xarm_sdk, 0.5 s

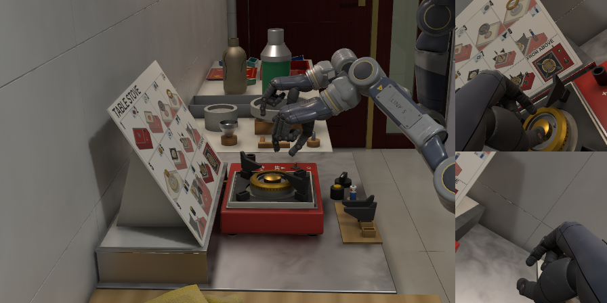R 518 -120 152, 48 9 -87, 88 -2 48, 10, tips 15 30 125, 15 64 125, 6 44 74, -10 40 66, -21 39 60. L 479 156 154, 30 -3 -95, -95 -3 -30, 9, tips 15 -30 124, 16 -64 126, 6 -44 74, -10 -40 66, -21 -39 59. Base. Camera 486 1432 605, 9 -94 -34, -100 -8 -3
right.set_servo_cartesian([517.7, -120.2, 151.7, 151.5, -5.3, 91.4])
right.set_gripper_position(84)
right.move_thumb(15.4, 29.7, 124.6)
right.move_index(15.3, 64.3, 125.1)
right.move_middle(6.3, 44.0, 73.7)
right.move_ring(-9.9, 40.0, 66.1)
right.move_little(-21.0, 38.7, 59.7)
left.set_servo_cartesian([479.3, 156.2, 154.5, -162.4, -2.1, -88.7])
left.set_gripper_position(79)
left.move_thumb(15.3, -30.0, 124.0)
left.move_index(15.8, -64.2, 125.6)
left.move_middle(6.4, -43.6, 73.9)
left.move_ring(-9.6, -40.0, 66.1)
left.move_little(-20.9, -39.2, 59.5)
base.move(0.0, 0.0, 0.0)

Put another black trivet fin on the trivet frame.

right.set_servo_cartesian([517.8, -119.9, 151.7, 151.5, -5.3, 91.4])
right.set_gripper_position(85)
right.move_thumb(15.4, 29.6, 124.6)
right.move_index(15.2, 64.2, 125.1)
right.move_middle(6.2, 44.1, 73.9)
right.move_ring(-9.9, 39.9, 66.1)
right.move_little(-20.8, 38.7, 59.7)
left.set_servo_cartesian([412.1, 181.0, 137.5, -163.1, 7.7, -122.9])
left.set_gripper_position(80)
left.move_thumb(15.3, -29.8, 124.0)
left.move_index(15.6, -63.6, 124.9)
left.move_middle(6.1, -43.7, 73.2)
left.move_ring(-9.7, -40.3, 65.8)
left.move_little(-21.5, -39.2, 59.0)
base.move(-0.1, 0.1, 0.0)
